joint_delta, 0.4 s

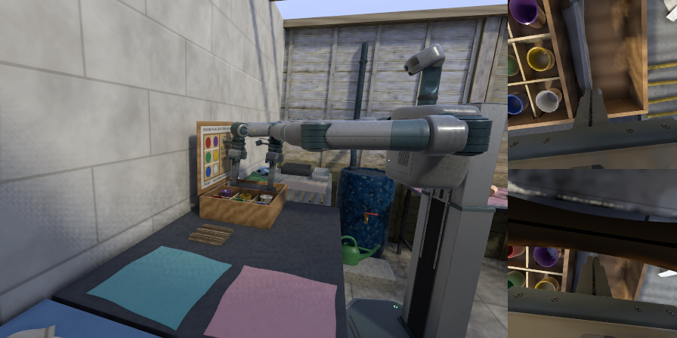R joints 87 21 -89 56 -95 86 -130, 801 -202 104, 7 -2 -100, -27 -96 0, 2. L joints 87 -5 -90 72 -96 87 -119, 625 -156 106, 6 -2 -100, -26 -96 0, 2. Torso joints 678. Base. Camera 680 1014 409, 2 -98 -19, -100 -3 4

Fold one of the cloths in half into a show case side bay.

R483531496526493482497498 L483468488470488485504498 B500500500
